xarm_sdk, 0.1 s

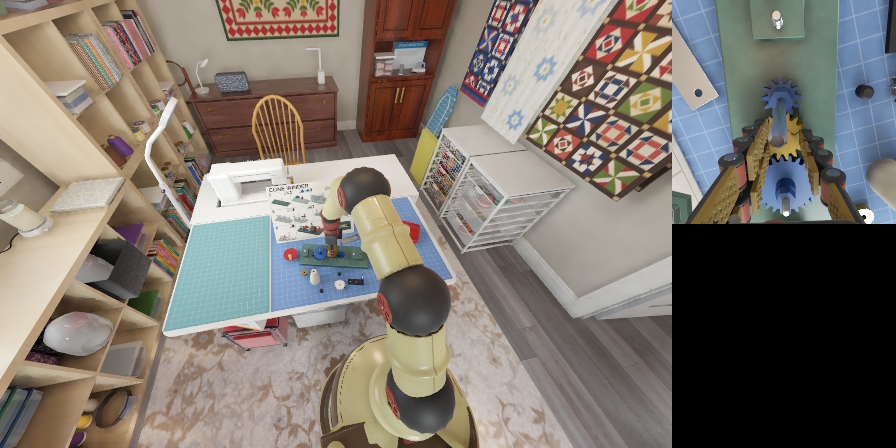R 633 22 56, 0 -1 -100, -94 34 0, 31. Camera 53 171 988, 61 -18 -77, -28 -96 0
arm.set_servo_cartesian([633.2, 21.7, 55.7, -179.9, -0.4, -109.6])
arm.set_gripper_position(202)

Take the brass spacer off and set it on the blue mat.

arm.set_servo_cartesian([632.9, 21.8, 55.0, -180.0, -0.5, -109.6])
arm.set_gripper_position(139)
